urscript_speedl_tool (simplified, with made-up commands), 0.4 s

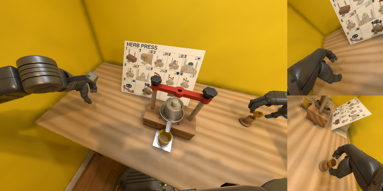R 530 392 239, 0 100 0, -81 0 59, 39, tips 15 19 124, 23 73 125, 6 74 125, -10 40 66, -21 39 59. L -234 345 297, -1 100 0, 8 0 -100, 52, tips 15 -13 125, 24 -80 126, 7 -80 125, -10 -40 66, -22 -40 60. Base. Head -5 45. Camera 489, 0 76 65, 100 0 0

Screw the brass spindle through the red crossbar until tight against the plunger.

right: speedl(in_tool([0.000, 0.000, 0.010, 0.00, 0.00, 0.00]), a=5)
right: rq_move(183)
right: set_thumb([0.000, 0.008, 0.000])
right: set_index([0.000, -0.012, 0.000])
right: set_middle([0.000, -0.016, 0.000])
right: set_ring([0.000, 0.000, 0.000])
right: set_little([0.000, 0.000, 0.000])
left: speedl(in_tool([0.000, 0.000, 0.000, 0.00, 0.00, 0.00]), a=5)
left: rq_move(118)
left: set_thumb([0.000, 0.000, 0.000])
left: set_index([0.000, 0.000, 0.000])
left: set_middle([0.000, 0.000, 0.000])
left: set_ring([0.000, 0.000, 0.000])
left: set_little([0.000, 0.000, 0.000])
set_base([0.000, 0.000, 0.000])
set_head([0.00, 0.00])
